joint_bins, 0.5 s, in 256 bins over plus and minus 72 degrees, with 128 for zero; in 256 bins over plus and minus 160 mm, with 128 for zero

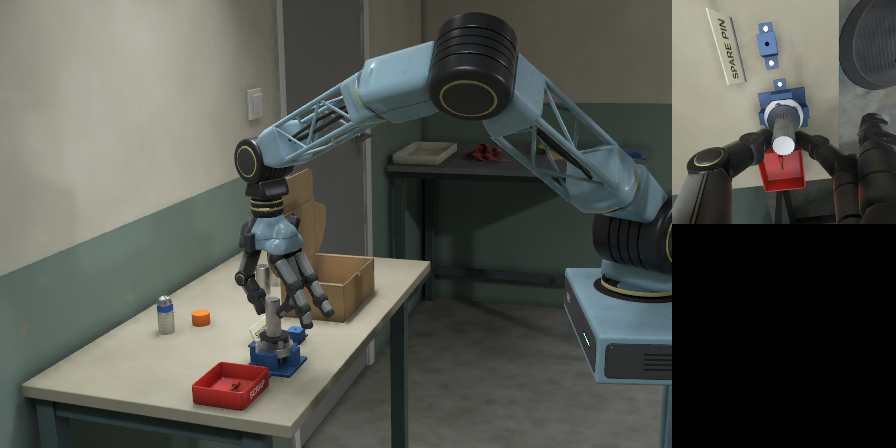R joints -46 51 -68 101 52 65 165, 723 12 123, 0 -1 -100, -91 41 0, 20, tips 0 -23 175, 30 103 174, 0 20 177, -30 96 176. Torso joints 468. Camera 410 1444 641, 13 -96 -24, -99 -12 -3

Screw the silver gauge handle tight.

128 129 127 128 128 129 132 9 128 119 133 128 126 129 128 141 138 128 128 128 128
